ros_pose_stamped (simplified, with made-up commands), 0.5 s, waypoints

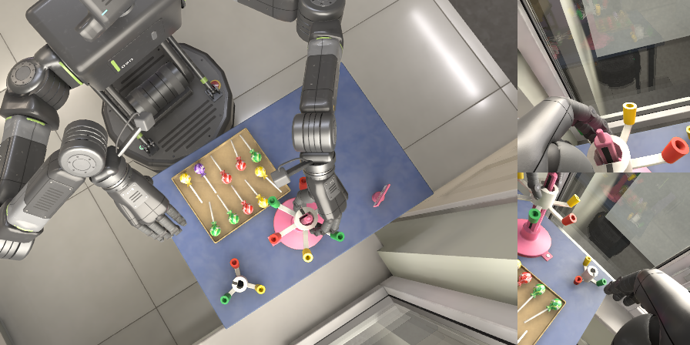R 470 -183 1029, 0 0 -100, 100 0 0, 96, tips 15 -12 123, 21 106 124, 4 106 125, -13 107 122, -28 104 102. L 690 21 978, 1 -41 -91, -100 -2 0, 40, tips 16 -18 124, 24 -73 125, 6 -73 125, -10 -43 56, -22 -42 51. Camera 667 -87 1899, -13 10 -99, 67 74 -1
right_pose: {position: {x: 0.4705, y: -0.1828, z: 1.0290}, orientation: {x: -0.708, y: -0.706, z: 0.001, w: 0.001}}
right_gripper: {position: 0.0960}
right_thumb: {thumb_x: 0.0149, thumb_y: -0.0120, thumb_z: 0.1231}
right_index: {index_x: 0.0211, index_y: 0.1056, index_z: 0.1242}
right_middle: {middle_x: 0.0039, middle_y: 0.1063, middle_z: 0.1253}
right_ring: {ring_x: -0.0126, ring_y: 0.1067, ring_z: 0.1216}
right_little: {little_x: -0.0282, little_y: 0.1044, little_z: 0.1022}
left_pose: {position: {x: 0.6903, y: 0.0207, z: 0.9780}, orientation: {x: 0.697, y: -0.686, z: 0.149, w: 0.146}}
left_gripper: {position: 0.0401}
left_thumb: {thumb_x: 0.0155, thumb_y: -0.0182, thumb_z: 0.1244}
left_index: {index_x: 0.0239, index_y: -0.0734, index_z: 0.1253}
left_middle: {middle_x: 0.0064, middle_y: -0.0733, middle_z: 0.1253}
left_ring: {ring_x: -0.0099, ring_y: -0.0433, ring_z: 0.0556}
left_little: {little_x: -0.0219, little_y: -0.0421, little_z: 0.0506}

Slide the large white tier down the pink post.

right_pose: {position: {x: 0.4698, y: -0.1829, z: 1.0295}, orientation: {x: -0.708, y: -0.706, z: 0.001, w: 0.001}}
left_pose: {position: {x: 0.6897, y: 0.0207, z: 0.9453}, orientation: {x: 0.697, y: -0.686, z: 0.150, w: 0.146}}
left_gripper: {position: 0.0251}
left_thumb: {thumb_x: 0.0178, thumb_y: -0.0407, thumb_z: 0.1192}
left_index: {index_x: 0.0225, index_y: -0.0624, index_z: 0.1232}
left_middle: {middle_x: 0.0063, middle_y: -0.0632, middle_z: 0.1221}
left_ring: {ring_x: -0.0101, ring_y: -0.0435, ring_z: 0.0554}
left_little: {little_x: -0.0215, little_y: -0.0421, little_z: 0.0505}
